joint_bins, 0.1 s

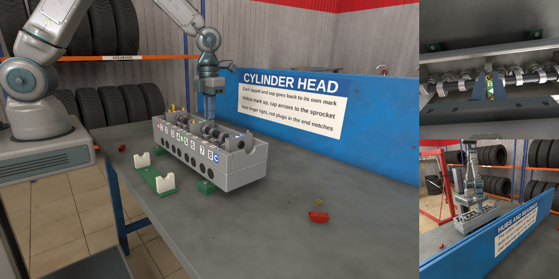R joints 20 30 -8 104 6 46 -29, 510 -223 968, 1 -1 -100, -3 -100 1, 12. Torso joints 544. Base. Camera 78 -841 1156, 54 77 -34, 82 -57 -1

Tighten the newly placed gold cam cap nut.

121 129 118 129 136 128 166 0 128 128 128 128
